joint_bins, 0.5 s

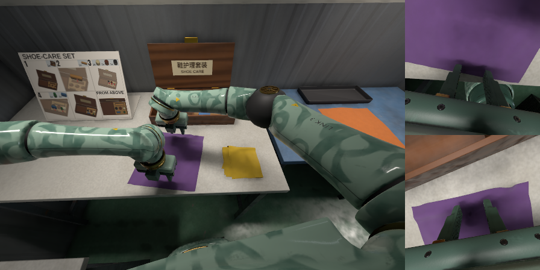R joints 83 0 -95 62 -142 92 58, 570 5 850, 23 -9 -97, -32 -95 1, 38. L joints 89 25 -108 114 99 -88 99, 376 76 849, 0 0 -100, -33 -95 0, 38. Torso joints 320. Base. Head -12 52. Camera 147 -15 1348, 60 -13 -79, -21 -98 0

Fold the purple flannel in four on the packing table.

118 125 127 120 125 117 129 89 117 125 125 119 115 134 126 89 128 128 128 128 128 128
